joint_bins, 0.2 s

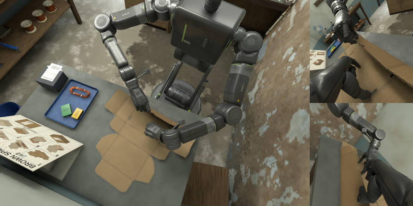R joints 67 52 -85 113 70 -25 -1, 444 -67 59, 16 30 -94, 45 83 34, 25, tips 8 20 105, 16 77 108, 6 44 74, -10 40 66, -22 39 60. L joints 61 18 -56 66 86 -78 -66, 521 39 16, 2 -1 -100, 18 98 -1, 53, tips 13 0 124, 12 -92 125, 6 -45 65, -10 -42 58, -22 -41 53. Torso joints 274. Base. Camera 724 131 900, -37 -19 -91, -53 85 4

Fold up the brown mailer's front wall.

122 141 128 132 203 145 42 68 127 128 128 128 128 128 128 128 128 128 128 128 128 128 128 128 128 128 129 128 128 129 102 128 130 128 128 127 128 128 128 129 128 129 129 128 128 129 128 128 128 128
